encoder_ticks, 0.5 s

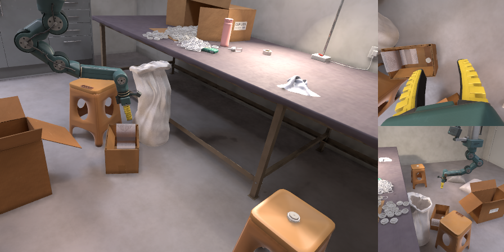R joints 19 -55 92 46 0 -73 3, 282 -162 488, 17 -6 -98, -37 -93 0, 67. Torso joints 24. Base. Camera -421 -1367 1243, 61 61 -50, 75 -66 11
2264,1424,3091,2571,2045,1223,2078,67,24,0,0,2048

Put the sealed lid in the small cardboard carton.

2342,1827,2958,2372,2036,1190,2086,71,24,0,0,2048
